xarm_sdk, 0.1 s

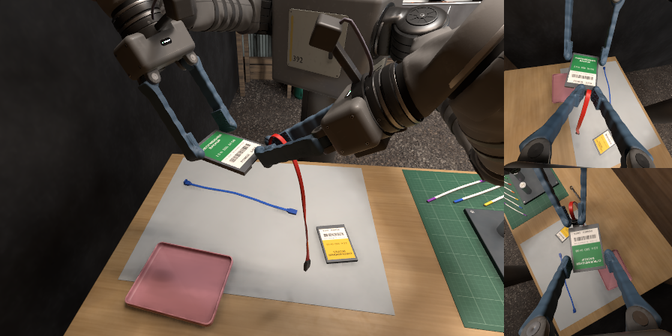R 612 122 336, -9 49 -87, 98 18 0, 68. L 578 216 331, 14 -76 -63, -98 -18 0, 13. Camera 834 414 573, -56 -52 -65, -65 76 -4
right.set_servo_cartesian([611.8, 122.1, 336.0, -179.7, -29.8, 100.1])
right.set_gripper_position(468)
left.set_servo_cartesian([578.2, 215.8, 331.3, -179.6, -50.8, -80.1])
left.set_gripper_position(92)

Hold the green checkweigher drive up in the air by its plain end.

right.set_servo_cartesian([611.2, 123.8, 335.9, -179.7, -29.9, 100.1])
right.set_gripper_position(400)
left.set_servo_cartesian([579.2, 208.8, 331.3, -179.6, -50.8, -80.1])
left.set_gripper_position(0)
